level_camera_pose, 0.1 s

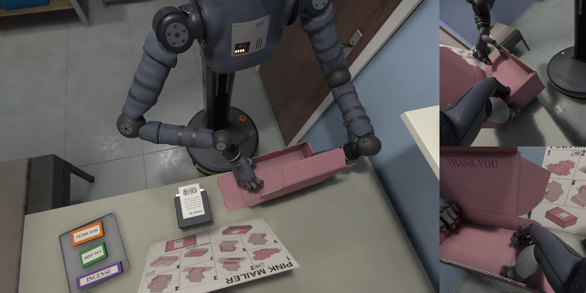R 179 871 256, 56 82 15, 25 0 -97, 60, tips 15 10 124, 21 84 125, 4 85 125, -13 85 121, -28 87 109. L 417 885 301, 0 100 0, 99 0 14, 3, tips 17 -37 124, 22 -56 126, 3 -53 125, -12 -51 121, -27 -51 109. Base. Camera 1739, 3 92 39, 100 -4 0
R545718314556582515525500403060t500500500i500500500m500500500r500500500l500500500 L604721325500600500599500514003t500500500i500500500m500500500r500500500l500500500 B500500500

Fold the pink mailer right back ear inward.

R544718317556582512520500402060 L604721325500600500599500514000t498470486i497520491m501507496r500502499l500499500
